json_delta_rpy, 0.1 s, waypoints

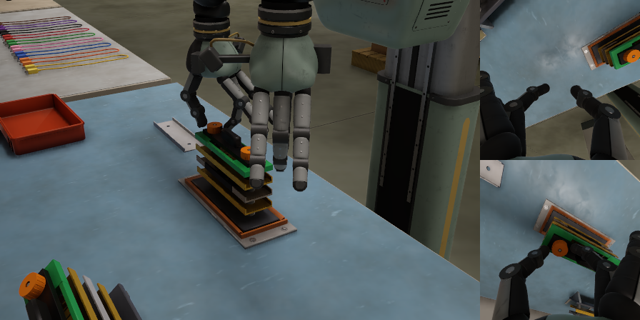R 426 9 140, 0 1 -100, -55 84 0, 33, tips 0 -26 145, 23 102 129, 0 25 147, -23 102 129. L 475 285 207, 1 0 -100, -59 -81 -1, 33, tips 0 27 145, 23 -103 129, 0 -25 147, -23 -100 132. Base. Camera 813 776 488, -44 -78 -45, -87 50 -1

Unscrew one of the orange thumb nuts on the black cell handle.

{"right": {"position": {"x": 0.3, "y": 0.0, "z": -0.5}, "rotation": {"roll": 0.0, "pitch": -0.1, "yaw": 0.7}, "grip": 0.19, "thumb": {"thumb_x": 0.0, "thumb_y": 4.0, "thumb_z": 0.0}, "index": {"index_x": 0.0, "index_y": 0.1, "index_z": -0.1}, "middle": {"middle_x": 0.0, "middle_y": -5.0, "middle_z": 0.0}, "ring": {"ring_x": 0.0, "ring_y": 0.1, "ring_z": -0.1}}, "left": {"position": {"x": 0.3, "y": 0.2, "z": -0.2}, "rotation": {"roll": 0.1, "pitch": -0.1, "yaw": 0.5}, "thumb": {"thumb_x": 0.0, "thumb_y": -0.7, "thumb_z": 0.6}, "index": {"index_x": 0.0, "index_y": 0.2, "index_z": 0.1}, "middle": {"middle_x": 0.0, "middle_y": -0.1, "middle_z": -0.6}, "ring": {"ring_x": 0.0, "ring_y": -4.0, "ring_z": -4.0}}, "base": {"forward": 0.4, "left": 0.3, "turn_left": 0.0}}
